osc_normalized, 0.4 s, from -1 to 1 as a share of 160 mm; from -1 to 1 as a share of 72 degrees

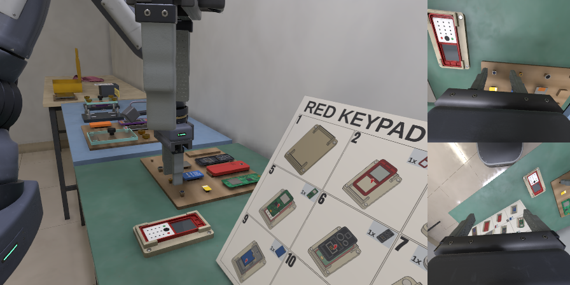R 443 -43 287, 0 0 -100, 0 100 0, 110. L 397 285 63, 0 0 -100, -47 88 -1, 49. Base. Camera 481 -317 336, 1 95 -31, 100 0 3

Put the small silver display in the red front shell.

[0.000, 0.002, 0.000, 0.000, 0.000, 0.000, -1.00, 0.012, 0.651, 0.003, 0.000, 0.000, 0.000, 0.10, 0.000, 0.000, 0.000]
